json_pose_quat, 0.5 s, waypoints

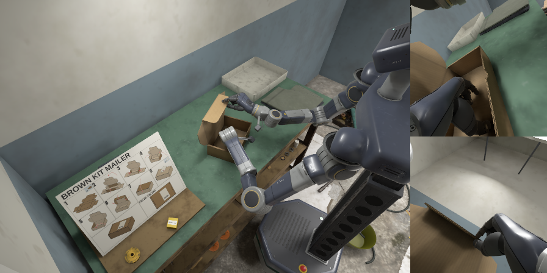R 601 -11 1045, 91 16 -39, 39 6 92, 0, tips 15 45 124, 15 64 127, 7 45 63, -10 43 56, -22 42 51. L 514 61 847, 0 -1 -100, -42 91 -1, 43, tips 15 -6 124, 15 -85 125, 7 -44 73, -10 -40 65, -21 -39 58. Base. Camera 159 822 1840, 38 -56 -74, -83 -55 -1
{"right": {"position": [0.601, -0.011, 1.045], "rotation": [0.355, 0.539, 0.637, 0.422], "gripper": 0.000, "thumb": [0.015, 0.045, 0.124], "index": [0.015, 0.064, 0.127], "middle": [0.007, 0.045, 0.063], "ring": [-0.010, 0.043, 0.056], "little": [-0.022, 0.042, 0.051]}, "left": {"position": [0.514, 0.061, 0.847], "rotation": [0.001, 0.215, -0.977, 0.003], "gripper": 0.043, "thumb": [0.015, -0.006, 0.124], "index": [0.015, -0.085, 0.125], "middle": [0.007, -0.044, 0.073], "ring": [-0.010, -0.040, 0.065], "little": [-0.021, -0.039, 0.058]}, "base": [0.000, 0.000, 0.000]}

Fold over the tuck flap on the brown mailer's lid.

{"right": {"position": [0.566, -0.018, 1.058], "rotation": [0.330, 0.553, 0.656, 0.393], "gripper": 0.019, "thumb": [0.015, 0.026, 0.125], "index": [0.015, 0.075, 0.125], "middle": [0.007, 0.043, 0.069], "ring": [-0.010, 0.041, 0.062], "little": [-0.021, 0.039, 0.056]}, "left": {"position": [0.513, 0.062, 0.832], "rotation": [0.006, 0.213, -0.977, -0.001], "thumb": [0.015, -0.008, 0.125], "index": [0.015, -0.085, 0.126], "ring": [-0.010, -0.040, 0.064]}}
